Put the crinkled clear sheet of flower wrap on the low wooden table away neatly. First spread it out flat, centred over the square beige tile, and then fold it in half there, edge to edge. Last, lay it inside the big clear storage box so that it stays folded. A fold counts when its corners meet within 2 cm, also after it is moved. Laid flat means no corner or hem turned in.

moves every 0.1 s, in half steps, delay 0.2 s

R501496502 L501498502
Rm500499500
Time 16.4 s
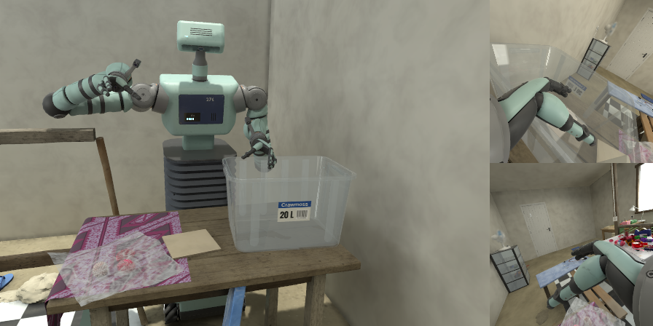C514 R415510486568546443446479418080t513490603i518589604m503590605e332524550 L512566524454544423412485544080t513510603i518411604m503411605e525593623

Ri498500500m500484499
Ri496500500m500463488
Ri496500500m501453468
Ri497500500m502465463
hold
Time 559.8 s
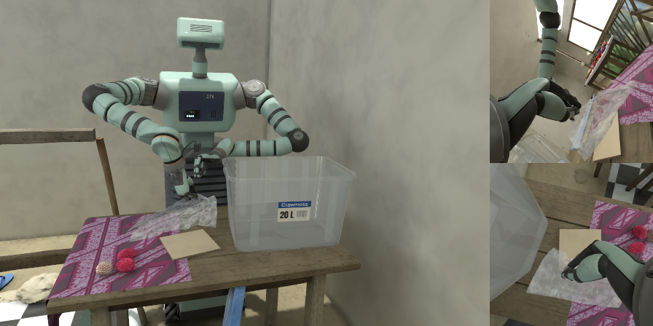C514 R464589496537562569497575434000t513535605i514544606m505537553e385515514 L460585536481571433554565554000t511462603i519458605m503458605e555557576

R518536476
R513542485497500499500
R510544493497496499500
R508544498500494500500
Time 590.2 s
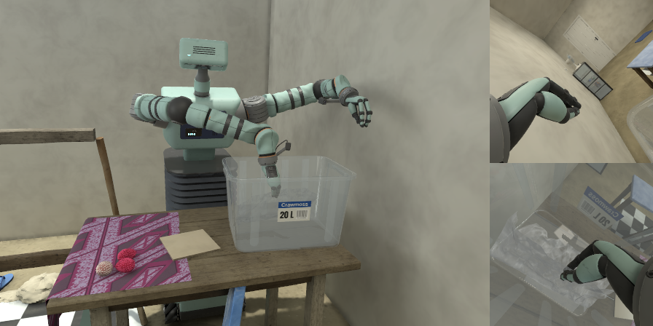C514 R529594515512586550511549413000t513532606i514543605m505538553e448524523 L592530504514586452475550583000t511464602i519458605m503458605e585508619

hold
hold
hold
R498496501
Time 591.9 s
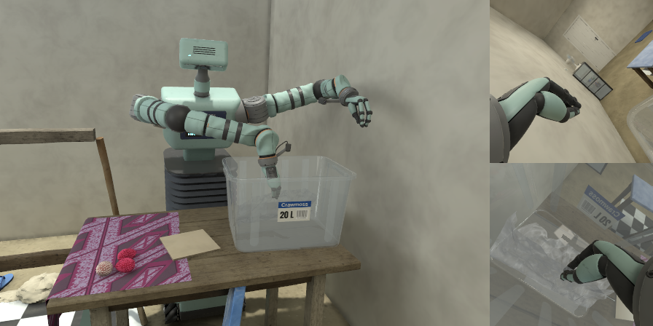C514 R529595515513586550511549413000t513532606i514543605m505538553e447532522 L592530503514586452475550583000t511463603i519458605m503458605e585508618

R508516485495504498500
R507516486495502498500
R504516485495502498500
R501518488496502500500
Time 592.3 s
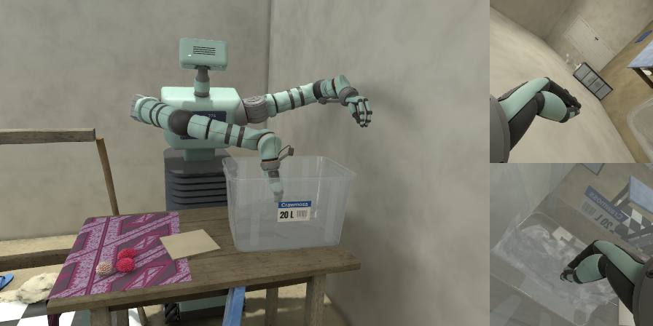C514 R532599511514587547509546412000t513532606i514543605m505538553e450535525 L592530504514586451475550583000t511463603i519458605m503458605e585508619

R499518489496500500500
R501516488495500498500
R499516489495500498500
R499516487496500500500
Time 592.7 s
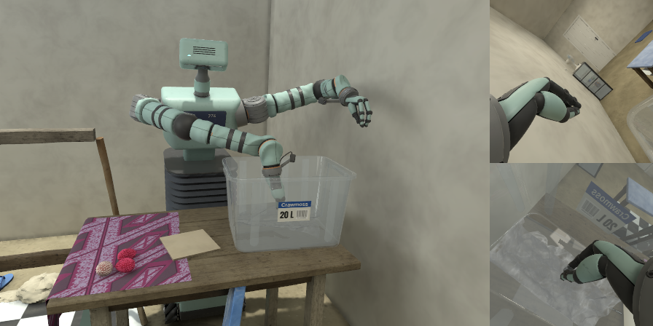C514 R533603508515589544508543410000t513532606i514543605m505538553e452539527 L592530504514586451475550583000t511463603i519458605m503458605e585508619

R499516489496500500500
R498514492495500498500
R497508495
R497502499
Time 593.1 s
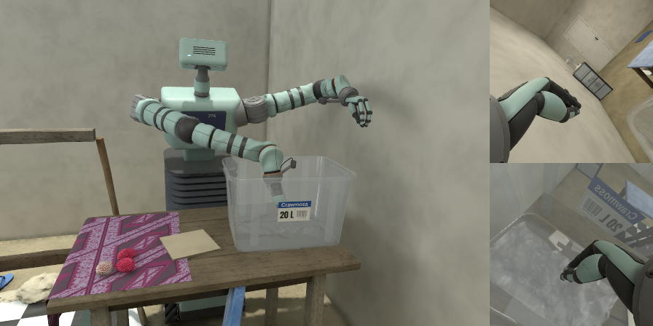C514 R533608505515590541509540409000t513532606i514543605m505538553e454542530 L592530504514586452475550583000t511463603i519458605m503458605e585508619

hold
hold
hold
hold
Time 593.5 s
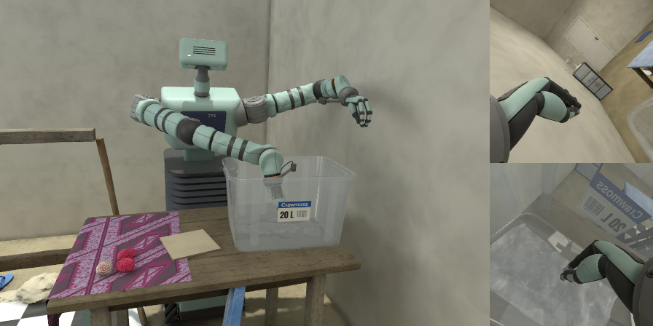C514 R534609504515590541509540409000t513532606i514543605m505538553e455542531 L592530504514586451475550583000t511463603i519458605m503458605e585508619

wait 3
Rt501512496i502490497
Rt501505498i501497499m500499503
Rt500496499i499507500m500498506
Rt500492499i498512500m500500506
Rt500490499i498513499m500500505
Rt500493500i499508500m500500502
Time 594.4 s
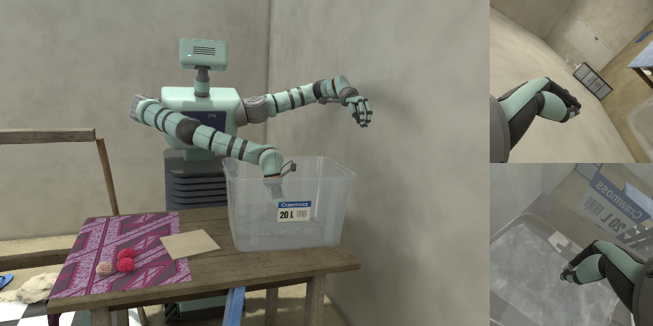C514 R534609504515590541509540409000t513531605i514546605m505536557e455542531 L592530504514586451475550583000t511463603i519458605m503458605e585508619

Rt500497500m500500502
Rm500500502
hold
Ri500499500
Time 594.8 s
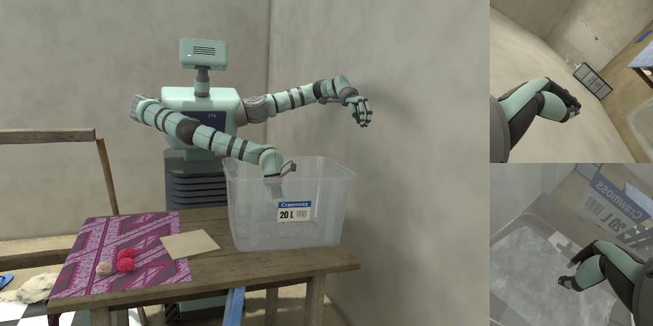C514 R534609504515590540509540409011t513523605i513556605m505537562e455542531 L592530504514586451475550583000t511463603i519458605m503458605e585508619

R495494503498500501500t500497500i500503500
R496494500496500500500
R496492495493500499500t500496500i500503500
R497490493488500499500t500492500i500507500
R498490492488500499500t500497500i500503500
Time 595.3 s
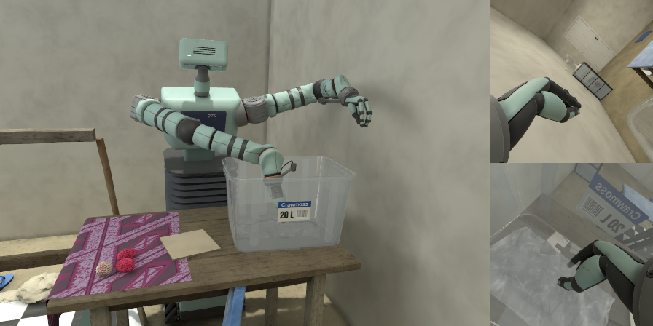C514 R534609503515591538509537407015t513520605i513559605m505537562e454542530 L592530504514586451475550583000t511463603i519458605m503458605e585508619

R498490492490500498500t500493500i500507500
R496490495493500499500t500492500i500508500
R496494500
hold
